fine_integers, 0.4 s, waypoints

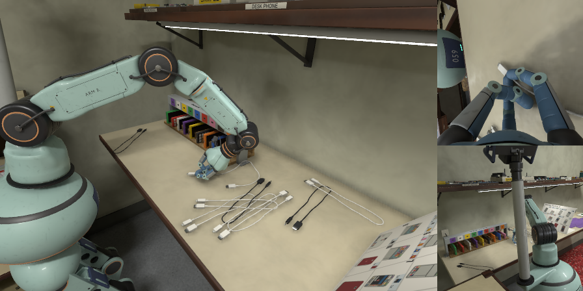R 412 -144 10, -45 54 -71, 47 -54 -70, 11, tips 0 29 102, 7 -2 142, -4 -2 141. Base. Camera 2 -806 536, 54 70 -46, 80 -60 1
41200,-14364,1028,-22387,-8335,3320,1075,0,2862,10216,693,-216,14223,-366,-216,14070,0,0,0

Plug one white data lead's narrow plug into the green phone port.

41172,-14256,1310,-22445,-8442,3394,1696,0,2870,10208,-737,-422,13424,1134,-601,13093,-3,-6,0
